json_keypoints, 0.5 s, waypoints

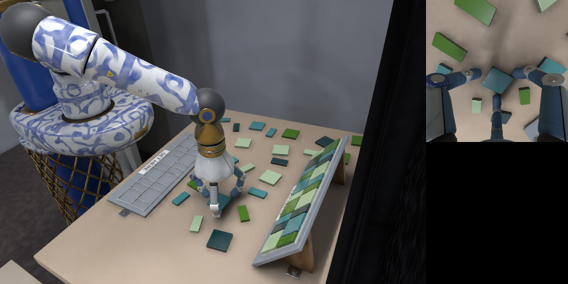R 551 -53 9, -1 0 -100, 100 -6 -1, 61, tips 0 -38 140, 33 19 140, -33 19 140. Base. Camera 865 -470 523, -50 67 -55, 84 53 -12
{"arm": {"points": [551.8, -53.7, 129.1, 510.7, -50.6, 9.4, 591.3, -55.7, 8.8], "thumb": [0.0, -38.3, 140.2], "index": [33.3, 19.0, 140.4], "middle": [-33.4, 19.0, 140.3]}, "base": [0.0, 0.0, 0.000]}

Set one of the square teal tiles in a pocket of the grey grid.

{"arm": {"points": [549.8, -52.1, 122.8, 517.9, -49.0, 3.0, 580.0, -53.2, 2.5], "thumb": [0.0, -25.6, 133.2], "index": [29.3, 16.9, 135.5], "middle": [-29.3, 16.9, 135.4]}, "base": [0.4, 0.5, -0.001]}
